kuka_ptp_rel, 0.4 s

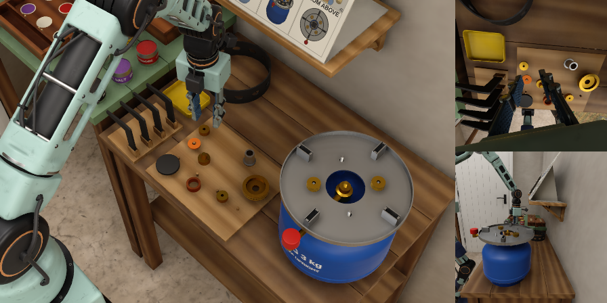R joints -10 52 10 93 -13 37 5, 539 161 103, -1 0 -100, 38 -93 0, 38. Torso joints 391. Camera -5 -518 1214, 38 43 -82, 73 -68 -2

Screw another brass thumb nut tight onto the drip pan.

PTP_REL {A1 -1.21, A2 4.62, A3 0.99, A4 -3.36, A5 -2.77, A6 -0.91, A7 -4.80}
